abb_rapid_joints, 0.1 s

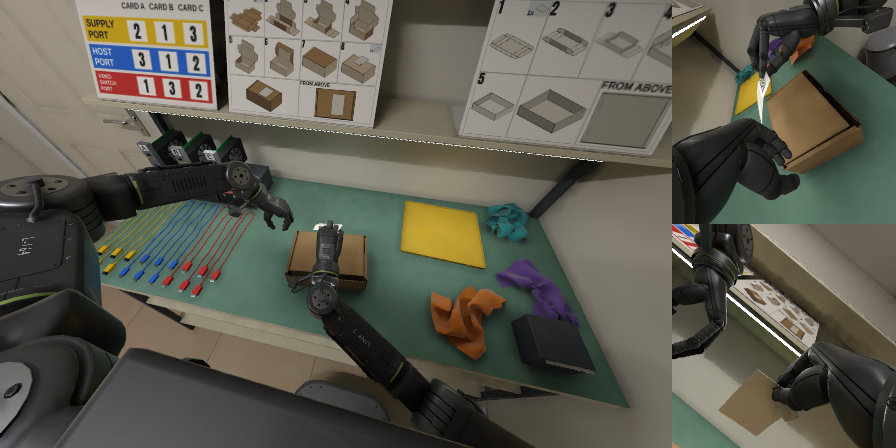R joints 14 -4 -60 88 -86 -53 88, 499 132 210, 88 13 -47, 46 6 88, 0, tips 13 35 104, 17 43 106, 3 44 104, -10 38 101, -23 40 92. L joints 83 60 -104 88 113 -50 -56, 509 288 166, -4 13 -99, -31 94 13, 19, tips 12 -23 104, 18 -55 105, 4 -55 105, -11 -56 102, -24 -58 92. Torso joints 830. Base. Head 13 50. Camera 128 20 696, 63 15 -77, 23 -97 0
T_ROB_R: MoveAbsJ [13.6,-3.8,-60.4,87.7,-85.8,-52.6,87.5], vmax, fine, tool0;
T_ROB_R: g_MoveTo 0.0;
T_ROB_R: Set_thumb [12.6,34.8,104.4];
T_ROB_R: Set_index [17.2,42.7,105.6];
T_ROB_R: Set_middle [3.2,43.8,103.7];
T_ROB_R: Set_ring [-9.8,38.0,101.5];
T_ROB_R: Set_little [-23.4,40.2,92.1];
T_ROB_L: MoveAbsJ [82.7,60.5,-104.3,88.0,112.7,-50.0,-56.5], vmax, fine, tool0;
T_ROB_L: g_MoveTo 19.3;
T_ROB_L: Set_thumb [12.2,-23.4,104.1];
T_ROB_L: Set_index [17.7,-55.4,104.9];
T_ROB_L: Set_middle [3.6,-55.1,105.2];
T_ROB_L: Set_ring [-10.6,-56.5,102.4];
T_ROB_L: Set_little [-23.6,-58.3,92.0];
Set_torso [830.1];
Set_base [0.0,0.0,0.0];
Set_head [13.2,49.9];

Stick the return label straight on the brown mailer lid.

T_ROB_R: MoveAbsJ [15.3,-2.8,-63.1,84.3,-86.2,-54.9,92.0], vmax, fine, tool0;
T_ROB_R: Set_thumb [17.1,49.7,98.5];
T_ROB_R: Set_index [16.5,34.9,102.5];
T_ROB_R: Set_middle [3.6,39.8,101.6];
T_ROB_R: Set_ring [-9.8,37.9,101.5];
T_ROB_R: Set_little [-23.4,40.8,92.1];
T_ROB_L: MoveAbsJ [82.8,60.5,-104.3,88.1,112.6,-50.0,-56.3], vmax, fine, tool0;
T_ROB_L: g_MoveTo 19.4;
T_ROB_L: Set_thumb [12.3,-23.0,104.2];
T_ROB_L: Set_index [17.7,-55.6,105.0];
T_ROB_L: Set_middle [3.6,-55.3,105.2];
T_ROB_L: Set_ring [-10.7,-57.0,102.5];
T_ROB_L: Set_little [-23.5,-58.2,92.0];
Set_base [-0.1,0.0,0.0];
